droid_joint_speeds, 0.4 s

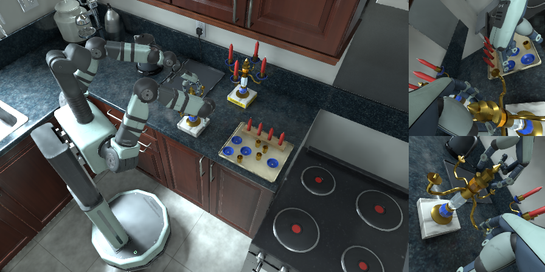R joints 150 -5 -33 104 -59 -19 -32, 507 -217 204, 0 0 -100, 71 71 0, 61, tips 13 -11 103, 13 88 104, 5 37 62, -9 34 55. L joints 149 -9 32 81 2 -33 -9, 538 -80 259, -5 -1 -100, -79 61 4, 38, tips 12 -14 104, 20 -65 105, 5 -65 105, -8 -34 56. Torso joints 767. Base. Camera -92 -902 1212, 40 47 -78, 75 -66 -1

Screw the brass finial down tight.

[0.00, 0.00, 0.00, 0.00, 0.00, 0.00, 0.00, 0.25, 0.000, 0.000, 0.000, 0.000, 0.000, 0.000, 0.000, 0.000, 0.000, 0.000, 0.000, 0.000, 0.00, 0.00, 0.00, 0.00, 0.00, 0.00, 0.00, 0.71, 0.000, -0.021, 0.000, -0.002, 0.022, 0.000, 0.000, 0.022, 0.000, 0.000, 0.000, 0.000, 0.000, 0.000, 0.000, 0.000]
